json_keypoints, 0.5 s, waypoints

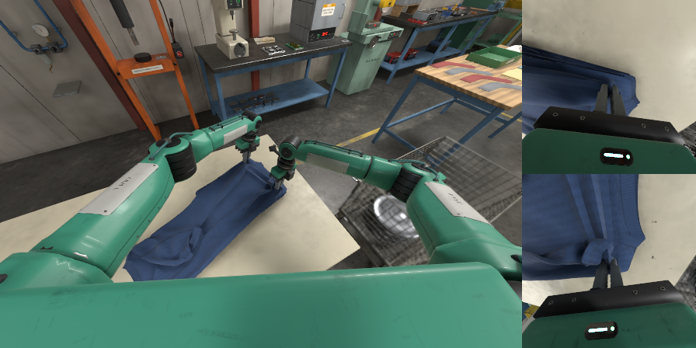R 563 -103 860, -13 15 -98, 64 -75 -20, 6. L 728 40 863, -13 15 -98, 63 -75 -20, 7. Base. Head -3 52. Camera 132 -5 1499, 62 -3 -79, -5 -100 0
{"right": {"points": [578.2, -121.7, 977.9, 554.6, -93.7, 862.9, 571.2, -113.1, 857.8]}, "left": {"points": [743.5, 21.2, 980.3, 736.4, 29.3, 860.0, 719.3, 49.7, 865.4]}, "base": [0.0, 0.0, 0.000], "head": [-0.051, 0.900]}

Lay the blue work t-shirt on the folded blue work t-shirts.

{"right": {"points": [577.7, -121.8, 980.1, 544.5, -81.6, 867.1, 586.3, -131.6, 856.3]}, "left": {"points": [742.9, 22.9, 982.1, 751.5, 11.6, 858.3, 708.9, 62.4, 869.0]}, "head": [-0.052, 0.899]}
